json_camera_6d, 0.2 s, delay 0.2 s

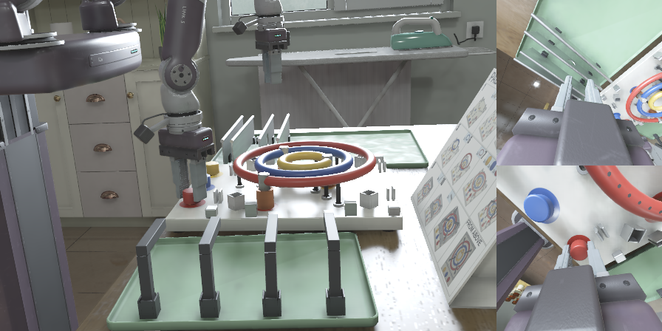R -107 50 1038, 7 96 28, 81 11 -58, 32. L 62 -221 1398, 7 96 28, 34 24 -91, 28. Base. Camera 383, -7 -96 -28
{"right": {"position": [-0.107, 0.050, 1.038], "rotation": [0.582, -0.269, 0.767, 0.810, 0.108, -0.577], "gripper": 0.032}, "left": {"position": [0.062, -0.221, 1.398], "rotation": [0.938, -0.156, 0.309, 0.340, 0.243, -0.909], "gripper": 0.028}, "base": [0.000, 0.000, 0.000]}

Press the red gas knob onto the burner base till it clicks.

{"right": {"position": [-0.106, 0.048, 1.038], "rotation": [0.582, -0.268, 0.767, 0.810, 0.109, -0.577], "gripper": 0.048}, "left": {"position": [0.062, -0.221, 1.398], "rotation": [0.938, -0.157, 0.309, 0.340, 0.243, -0.909], "gripper": 0.028}, "base": [0.000, 0.000, 0.000]}
